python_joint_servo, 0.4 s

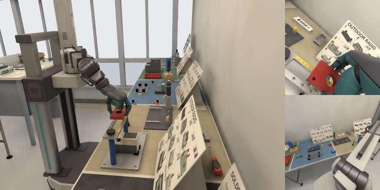R joints 60 93 272 33 -75 -64, 537 -635 197, 0 -1 -100, 100 2 0, 52, tips 15 12 122, 24 80 123, 6 80 123, -8 29 64, -17 31 56. Torso joints 678. Base. Camera 771 -1476 587, -14 93 -34, 99 14 -3
arm.servo_j([1.044, 1.624, 0.272, 0.567, -1.316, -1.124])
arm.gripper.move(0.052)
arm.move_thumb(0.015, 0.012, 0.122)
arm.move_index(0.024, 0.080, 0.123)
arm.move_middle(0.006, 0.080, 0.123)
arm.move_ring(-0.008, 0.029, 0.064)
arm.move_little(-0.017, 0.031, 0.056)
torso.move(0.678)
base.move(0.000, 0.000, 0.000)

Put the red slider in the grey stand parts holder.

arm.servo_j([0.926, 1.647, 0.207, 0.529, -1.275, -1.009])
arm.gripper.move(0.038)
arm.move_thumb(0.016, 0.035, 0.118)
arm.move_index(0.024, 0.068, 0.122)
arm.move_middle(0.006, 0.067, 0.120)
arm.move_ring(-0.008, 0.029, 0.062)
